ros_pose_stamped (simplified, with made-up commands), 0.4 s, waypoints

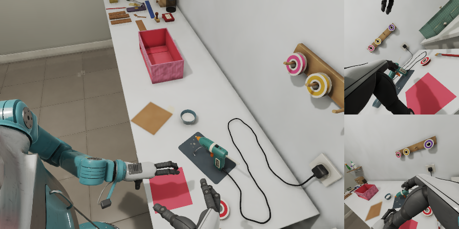R 450 -25 313, -17 87 -46, 98 18 -4, 96, tips 15 -12 123, 21 106 124, 4 106 125. L 420 114 92, 43 -2 -90, -90 5 -43, 96, tips 15 29 113, 21 -123 114, 4 -123 115. Camera 377 -163 789, 19 60 -78, 96 -29 2
right_pose: {position: {x: 0.4497, y: -0.0255, z: 0.3132}, orientation: {x: -0.555, y: -0.650, z: -0.320, w: 0.408}}
right_gripper: {position: 0.0960}
right_thumb: {thumb_x: 0.0150, thumb_y: -0.0120, thumb_z: 0.1231}
right_index: {index_x: 0.0212, index_y: 0.1056, index_z: 0.1243}
right_middle: {middle_x: 0.0040, middle_y: 0.1063, middle_z: 0.1253}
left_pose: {position: {x: 0.4205, y: 0.1143, z: 0.0924}, orientation: {x: -0.671, y: 0.708, z: -0.161, w: 0.152}}
left_gripper: {position: 0.0960}
left_thumb: {thumb_x: 0.0153, thumb_y: 0.0292, thumb_z: 0.1132}
left_index: {index_x: 0.0211, index_y: -0.1226, index_z: 0.1138}
left_middle: {middle_x: 0.0042, middle_y: -0.1227, middle_z: 0.1146}

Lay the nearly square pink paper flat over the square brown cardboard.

right_pose: {position: {x: 0.4497, y: -0.0252, z: 0.3132}, orientation: {x: -0.555, y: -0.650, z: -0.320, w: 0.408}}
left_pose: {position: {x: 0.4463, y: 0.1138, z: 0.0596}, orientation: {x: -0.682, y: 0.719, z: -0.099, w: 0.092}}
left_thumb: {thumb_x: 0.0153, thumb_y: 0.0287, thumb_z: 0.1125}
left_index: {index_x: 0.0211, index_y: -0.1227, index_z: 0.1137}
left_middle: {middle_x: 0.0042, middle_y: -0.1235, middle_z: 0.1147}
